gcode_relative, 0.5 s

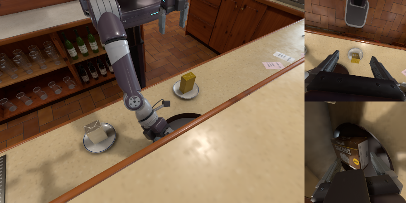R 712 -197 68, 65 27 -71, -66 -27 -70, 92. L 348 44 296, 0 0 -100, 0 100 0, 94. Camera 864 -348 606, -54 29 -79, 50 86 -2

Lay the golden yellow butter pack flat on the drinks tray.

T1 G91 G1 X-36.1 Y-18.8 Z37.8 A-0.8 B-0.1 C0.4 S91.9
